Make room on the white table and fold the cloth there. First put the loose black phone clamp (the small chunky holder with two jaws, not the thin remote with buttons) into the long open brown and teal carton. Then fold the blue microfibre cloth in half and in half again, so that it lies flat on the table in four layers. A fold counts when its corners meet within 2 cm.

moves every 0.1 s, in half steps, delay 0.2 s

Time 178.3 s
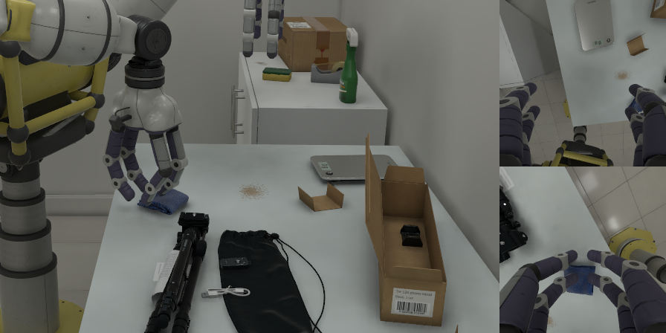C520 R447661660499600500411499545037t529468735i529530735m471531735r471469735e353557591 L511597757500600500491500400202t529617735i529383735m471383735r471617735e473535866

R505432505e492474517
R507434509e499476519
R510434512e501476520
R508434514e504476522
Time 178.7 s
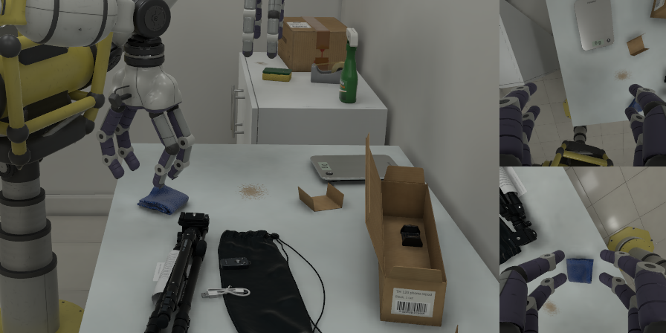C520 R448648660499600500411499545080t529447735i529552735m471552735r471448734e351552594 L511597757500600500491500400202t529617735i529383735m471383735r471617735e473535866

R510444512e505478519
R507454510e507482517
R506470507e505488511
R503484503e502494508
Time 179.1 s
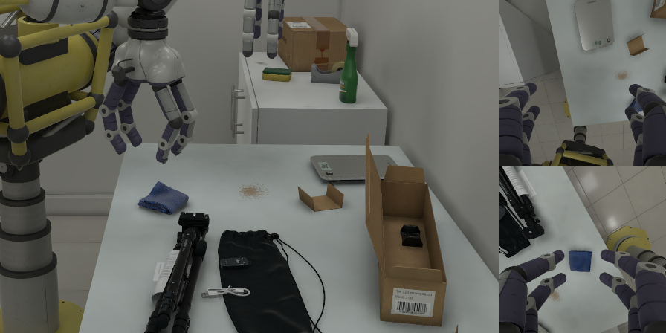C520 R449635663499600500411499545080t529447735i529553735m471553735r471447734e352547597 L511597757500600500491500400202t529617735i529383735m471383735r471617735e473535866

Re501498504
R500500500
hold
hold
